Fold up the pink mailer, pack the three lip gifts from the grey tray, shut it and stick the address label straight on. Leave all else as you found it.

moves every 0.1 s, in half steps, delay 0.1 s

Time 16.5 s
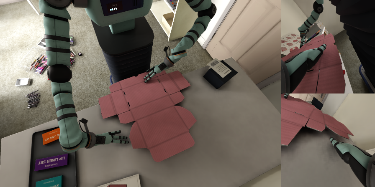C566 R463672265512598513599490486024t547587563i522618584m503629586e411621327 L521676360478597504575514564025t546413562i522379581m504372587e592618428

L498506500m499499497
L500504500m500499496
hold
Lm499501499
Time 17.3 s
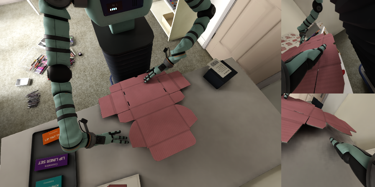C566 R463672265512598513599490486024t547587563i522618584m503629586e410621327 L521677360478597504575514564026t546413562i522379581m505369580e591618428

R522506505499494488500 Lm497502503
R532510507498490482500 Lm497502504
R543514508497488478500 Lm497502504
R550514511499488480500 Lm497503504
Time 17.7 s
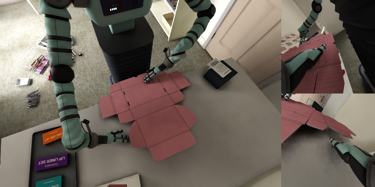C566 R468675266521597513598479492024t547587563i522618584m503629586e417621326 L521677360478597504575514564026t546413562i522379581m505369582e591618428

R555512514498490482500 Lm497503504
R558506517499490488500 Lm497503504
R558502519500490492500
R554500518499492494500 Lm497503504
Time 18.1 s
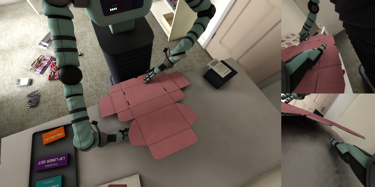C566 R481677269532594515595468500024t547587563i522618584m503629586e427618324 L521677360478597504576514564026t546413562i522379581m504370584e591618428

R547498516499494496500 Lm497503504
R529496510 L500494500
R510498506 L500486498m497503504
L501478498
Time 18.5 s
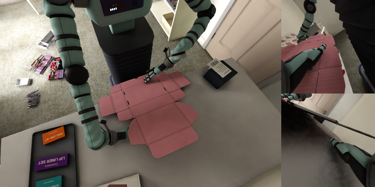C566 R490678271533593516594466503024t547587563i522618584m503629586e432617324 L521677360478597504576514564025t546413562i522379581m504371586e592618427

L501472496
L505472485499500502500
L510474471493502506500m502499498
L517482457487504507500m503498497
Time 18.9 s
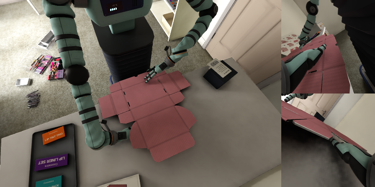C566 R490678271533593516594466503024t547587563i522618584m503629586e432617324 L522671357477597503576516564024t546413562i522379581m501373588e594615425

L522492444486504510500e496504476
L521502442486504510500
L518510446487502507500
L514518462493500504500
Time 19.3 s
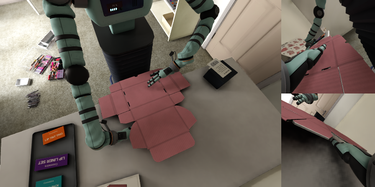C566 R490678271533593515594466503024t547587563i522618584m503629586e432617324 L527671345470595495576527559025t546413562i522379581m504372586e592617420

L508524480
L502524491
L500522498m500501501
L500522500m499501502
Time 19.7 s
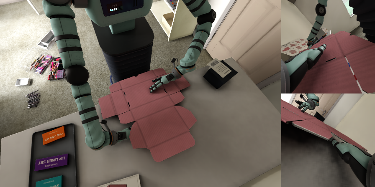C566 R489678271533593516594466503024t547587563i522618584m503629586e432617324 L529676340469595493576529558026t546413562i522379581m505370583e589621419

R500494502 L499524502m498501502
R510484498497498497500 L499522502i500502502
R524470490492496492500 L499520502i500503503
R531456491489492486500 L499518502i500503504m497505507
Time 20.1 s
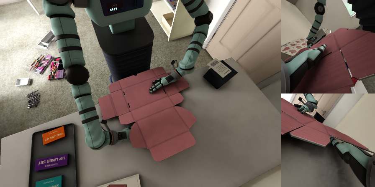C566 R491676271535592514593464505024t547587563i522618584m503629586e433616323 L529680340467594491575532558030t546413562i523376577m505364576e587623419

R529442499488490484500 L499514502505502495500i500505505m497507510
R516436517489490486500 Li499507508m496509513
R498438535491488490500 Li499506508m495511516
R486444553496484493500 Li499507509m495513517
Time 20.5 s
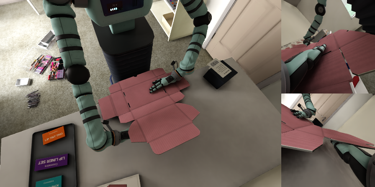C566 R496664272544589510588455515024t546587563i522618584m503629586e428622328 L529680340466593490575534557032t546413562i523374574m506362573e586624420

R478452565499482496500t501500499 L499512502m494514518
R476466573502482500500t502500498 Li498508509m494515519
R476480580505480503500t503500498 Li498508509m493516519
R474496582510478506500 Li498507509m493519519
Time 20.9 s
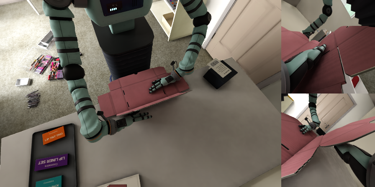C566 R491656287543589515585454526023t543588563i522618584m503629586e418629335 L528680340466594490575533557029t546413562i524377577m506366579e586624419

R472512581515480511500 Li498508509
R472522574518482514500t505499499 Li498508509m493520519
R472528564518484514500t506498500 Li498509510m493518517
R479526550513488513500t506498500 Lm493519517
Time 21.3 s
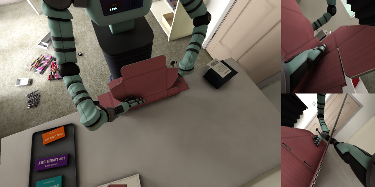C566 R485659304532590529585459533022t544589562i522619584m503629586e410632340 L528680340466593490575534557027t546413562i523378579m505368581e586624419

R486520534511492510500t506498500 Lm493519518
R492512520t505497500 Li498510510m493519518
R497504507502498501500t505497501 Lm493520518
Rt503498501 Lm493521519
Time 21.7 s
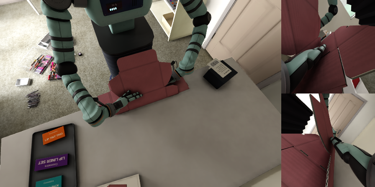C566 R482663311525590537586462535024t548587561i522619584m503629586e409632341 L528680340466593489575534556027t546413562i523379580m504368582e586624419

Rt503498501 Li498510510m493522519
Lm493523519
R507490488495502497500t503498501i500500499 Lm493524519
R513478468489506490500t502499501 Lm493524520
